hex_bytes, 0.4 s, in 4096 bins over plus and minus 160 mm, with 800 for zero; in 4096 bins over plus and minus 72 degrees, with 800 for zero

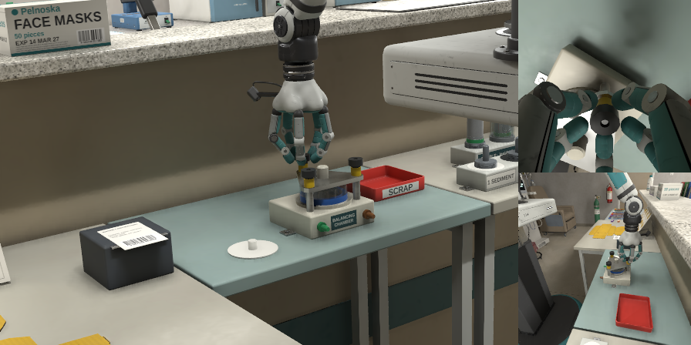R 61 408 1608, 0 100 0, 98 0 19, 33, tips 0 -24 147, 23 -7 147, 15 20 147, -14 19 147, -23 -8 147. Base. Camera 532, -2 26 96, 100 6 0

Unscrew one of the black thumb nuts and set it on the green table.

7FB8007FF8007FF872D148008288007D48048007E97DE80581B7D980081F80C801800800800
